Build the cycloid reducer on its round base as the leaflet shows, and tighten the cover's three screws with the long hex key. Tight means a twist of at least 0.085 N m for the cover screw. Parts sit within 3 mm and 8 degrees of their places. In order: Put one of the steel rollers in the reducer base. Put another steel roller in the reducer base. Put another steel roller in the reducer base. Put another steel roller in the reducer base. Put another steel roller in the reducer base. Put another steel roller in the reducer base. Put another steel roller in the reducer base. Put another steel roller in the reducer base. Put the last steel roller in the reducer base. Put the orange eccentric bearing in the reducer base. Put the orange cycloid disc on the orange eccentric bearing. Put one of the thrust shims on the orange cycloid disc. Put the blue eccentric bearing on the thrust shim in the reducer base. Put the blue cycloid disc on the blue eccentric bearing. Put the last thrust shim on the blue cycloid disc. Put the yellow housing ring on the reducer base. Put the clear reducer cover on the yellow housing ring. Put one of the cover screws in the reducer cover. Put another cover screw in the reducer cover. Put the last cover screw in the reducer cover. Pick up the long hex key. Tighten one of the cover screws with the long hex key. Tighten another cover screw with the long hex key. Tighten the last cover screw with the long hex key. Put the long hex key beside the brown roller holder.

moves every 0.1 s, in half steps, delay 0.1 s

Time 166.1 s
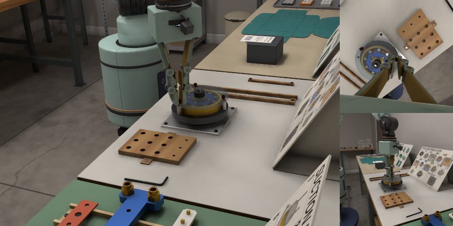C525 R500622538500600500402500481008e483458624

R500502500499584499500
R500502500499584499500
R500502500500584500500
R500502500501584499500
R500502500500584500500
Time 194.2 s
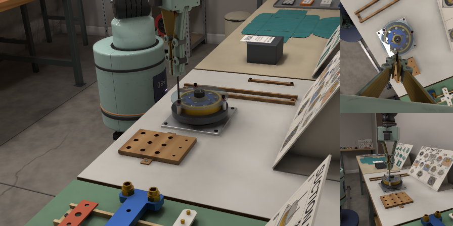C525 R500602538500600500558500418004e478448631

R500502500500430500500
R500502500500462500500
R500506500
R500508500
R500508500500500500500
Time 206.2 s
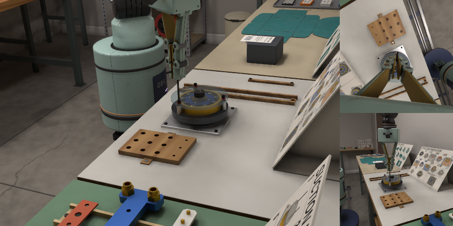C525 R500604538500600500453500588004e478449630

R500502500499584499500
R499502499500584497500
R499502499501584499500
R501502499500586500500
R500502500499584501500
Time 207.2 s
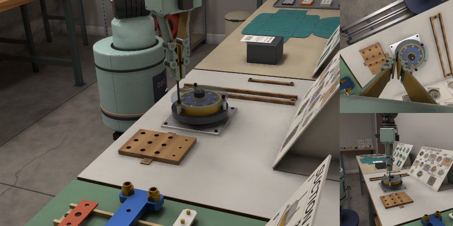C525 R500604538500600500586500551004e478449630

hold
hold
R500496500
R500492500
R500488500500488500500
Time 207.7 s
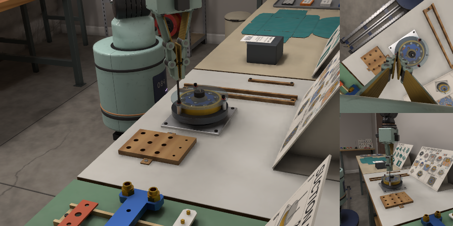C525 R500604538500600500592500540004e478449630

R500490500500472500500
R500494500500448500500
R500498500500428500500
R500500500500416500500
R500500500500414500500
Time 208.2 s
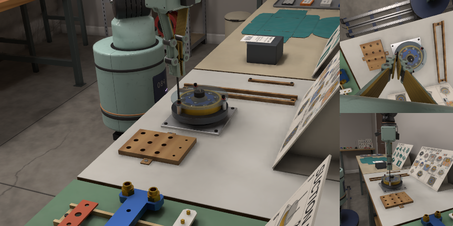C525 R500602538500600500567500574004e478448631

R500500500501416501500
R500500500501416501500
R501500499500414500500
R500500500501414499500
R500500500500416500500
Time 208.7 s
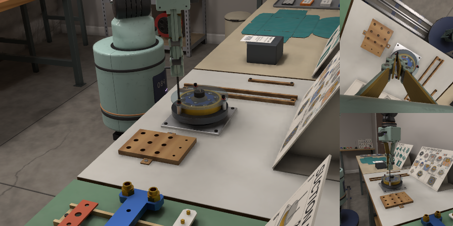C525 R500602538500600500497500600004e478448631

R500500500500416500500
R500500500500414500500
R500500500500414500500
R500500500500416500500
R500500500500416500500
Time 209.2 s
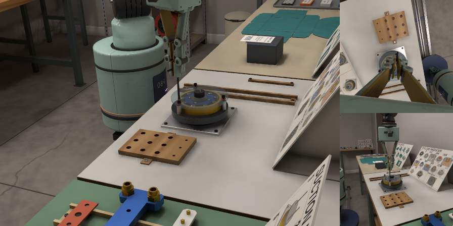C525 R500602538500600500428500569004e478448631

R500500500500414500500
R500500500501414501500
R500500500501414501500
R500500500500414500500
R500500500500414500500
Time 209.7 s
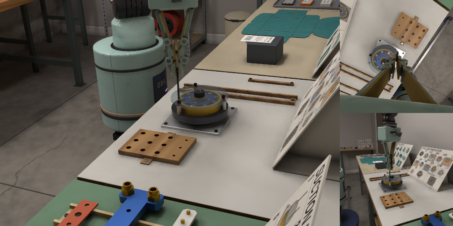C525 R500602538500600500400500498004e478448631

R501498501500414500500
R501500501500416500500
R499500501500416500500
R497500500500414500500
R500500500500414500500
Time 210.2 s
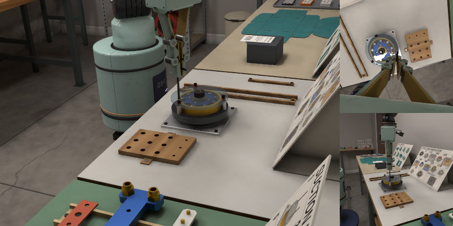C525 R500602538500600500429500429004e478448631

R500500500500414500500
R500500500500416500500
R500500500500416500500
R500500500500414500500
R500500500500414500500
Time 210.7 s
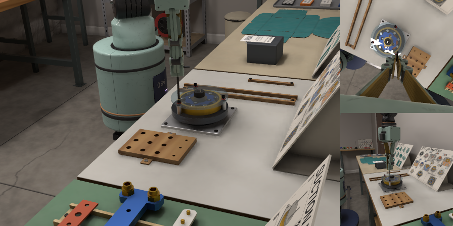C525 R500602538500600500499500400004e478448631

R500500500500414500500
R500500500500414500500
R500500500500414500500
R499500499500416500500
R499500499500430500500
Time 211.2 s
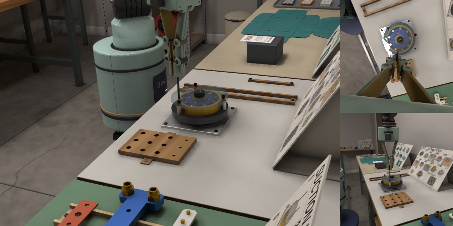C525 R500602538500600500570500428004e478448631

R500504500500462500500
R500506500
R500508500
R500508500500500500500
R500508500500498500500
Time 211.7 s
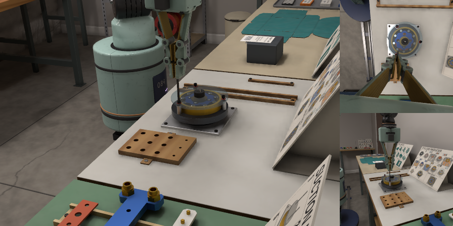C525 R500604538500600500585500447004e478449630

R500506500
hold
hold
R500502500500534500500
R500502500500568500500
R500502500500586500500
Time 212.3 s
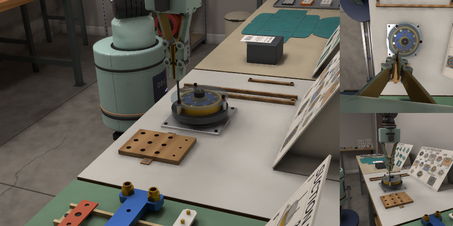C525 R500604538500600500581500442004e478449630

R500502500500586500500
R500502500500586500500
R500502500500586500500
R500502500500586500500
R500502500500586500500
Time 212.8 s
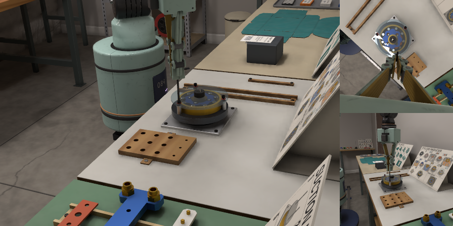C525 R500604538500600500518500402004e478449630

R500502500500586500500
R500502500500586500500
R500502500500586500500
R500502500500586500500
R500502500500586500500
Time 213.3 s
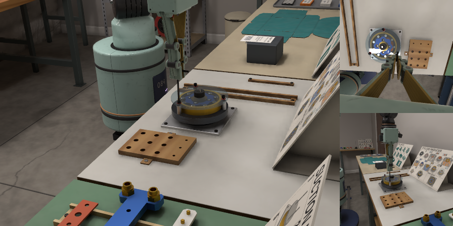C525 R500604538500600500445500417004e478449630

R501502499500586500500
R501502499500586500500
R500502500500586500500
R500502500500586500500
R500502500500584500500
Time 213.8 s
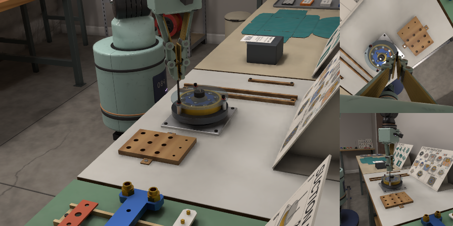C525 R500605538499600500402499479004e478449630

R500502500500584500500
R500502500500586500500
R500502500499586499500
R500502500501586499500
R500502500501584499500
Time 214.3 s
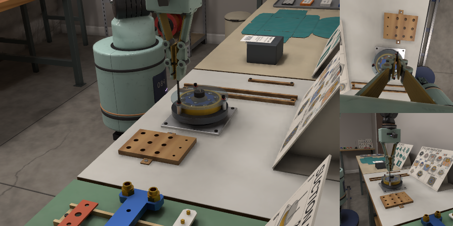C525 R500605538499600500415500553004e478449630

R500502500500584500500
R500502500500584500500
R500502500500586500500
R499502499501586499500
R500502500500584500500
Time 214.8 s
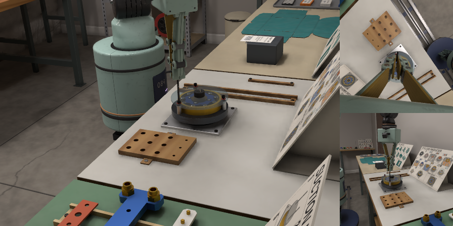C525 R500605538500600500475500597004e478449630

R500502500500584500500
R500502500500572500500
R500502500499540499500
hold
hold
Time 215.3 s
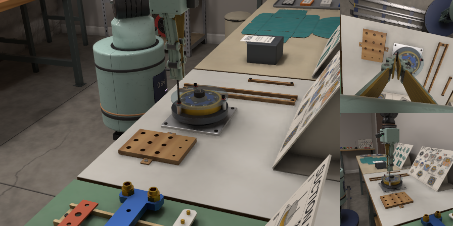C525 R500605538500600500538500592004e478449630

hold
R500502500500526500500
R500502500500550500500
R499502499500540500500
R500502497500516500500
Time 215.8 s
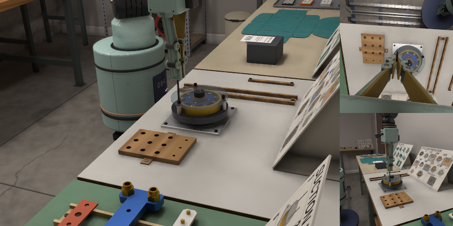C525 R500605538500600500553500585004e478449630

hold
R500502500
R500502500497500500500
R500502500497486500500
R500500500500474500500
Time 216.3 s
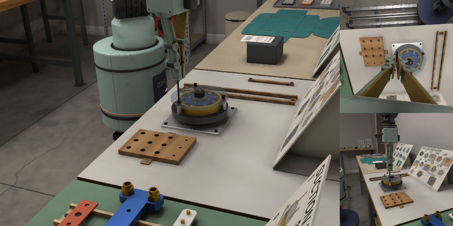C525 R500605538500600500559500581004e478449629

R500496500500478500500
R499490499
R500484500
R500482500500494500500
R501484501500468500500
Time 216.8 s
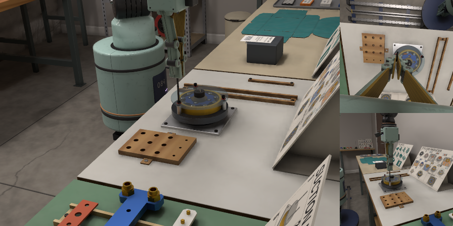C525 R500603538500600500548500588004e478448631

R502486504500438500500
R503490506500420500500
R503492508501416501500
R505494510501416501500
R506494511501416501500
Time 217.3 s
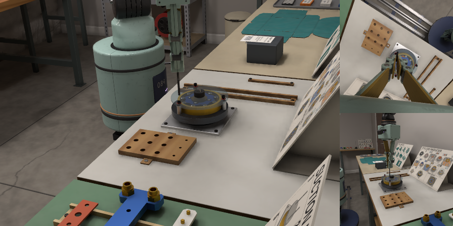C525 R501600539500600500497500600004e477447633

R506496514501414499500
R506496514501414499500
R506498514501416499500
R506498514500416500500
R506502514500414500500
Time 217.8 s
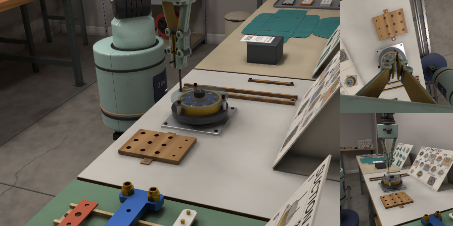C525 R502598543500600500428500570004e478446636

R508500515500414500500
R508500515500414500500
R506500517501416501500
R506502517503416500500
R506502517503414500500
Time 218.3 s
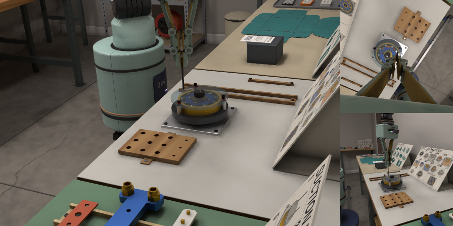C525 R504599547500600500400500499004e478444639

R506500517501414499500
R508500518500414500500
R508502518500416500500
R508502518500414500500
R508504518501414499500
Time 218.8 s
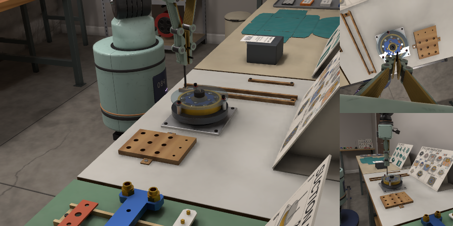C525 R506599551500600500429500430004e479443641

R508502518501414499500
R509502517501416499500
R508502518500414500500
R509504520500414500500
R508502521500414500500
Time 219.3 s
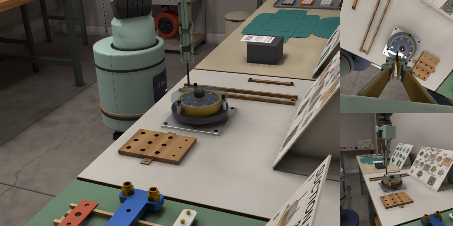C525 R508600556500600500499500400004e479442644

R508502521501416499500
R509502520501416499500
R510504521500414500500
R509502522500414500500
R509502522500414500500
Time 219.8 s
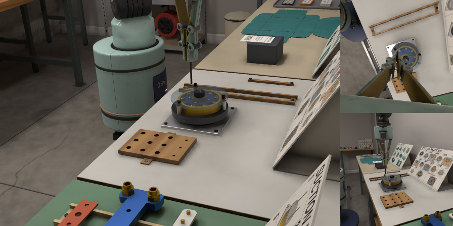C525 R510601561500600500570500428004e480441647

R509502522503416500500
R511502524503420500500
R509500522501432499500
R506500514501458499500
R502500504
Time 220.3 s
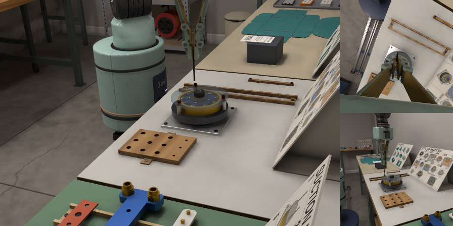C525 R513601567500600500600500492004e481440651

hold
R500500500500500500500
hold
hold
hold
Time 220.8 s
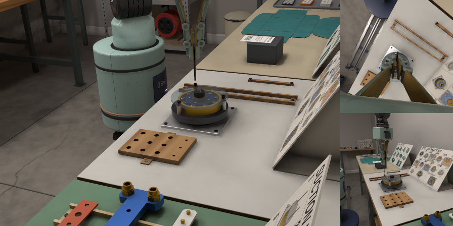C525 R513601568500600500600500499004e481440651

R500504494500492500500
R500508489500488500500
R498508490500492500500
R498506496
R500506500
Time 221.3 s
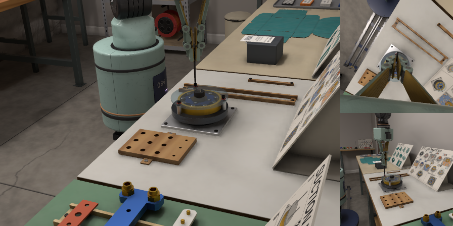C525 R513602566500600501600500505004e481441649

R500508500
R500506500
R500506500
R500506500
hold
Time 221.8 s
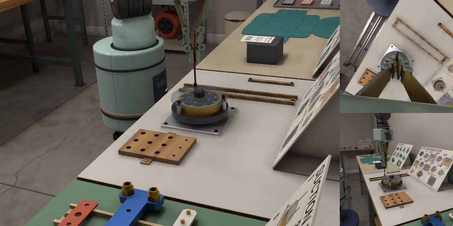C525 R513604566500600500600500505004e481441648

hold
R500502500499532501500
R500502500499566501500
R500502500500584500500
R499502499500586500500
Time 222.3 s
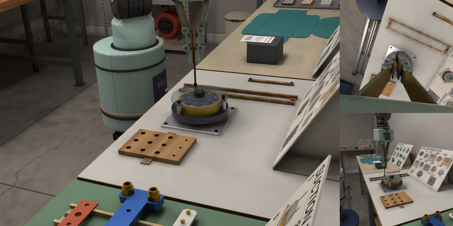C525 R513604566500600500597500475004e482441648

R500502500500586500500
R500502500499586501500
R500502500499586501500
R500502500499584499500
R499502499499584499500
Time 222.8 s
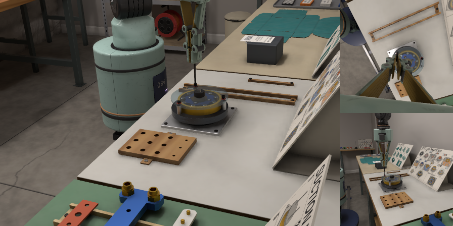C525 R513604566499600500552500414004e482441648

R499502499500584500500
R500502500500584500500
R500502500500584500500
R499502501499586501500
R500502500500586500500
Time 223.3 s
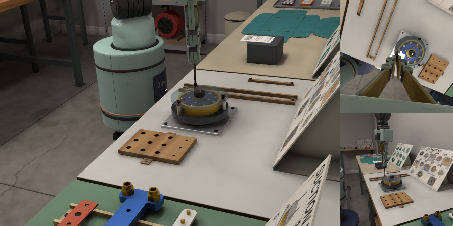C525 R513604566500600500478500402004e481441648

R500502500500584500500
R500502500500584500500
R500502500500584500500
R500502500500584500500
R499502501500584500500
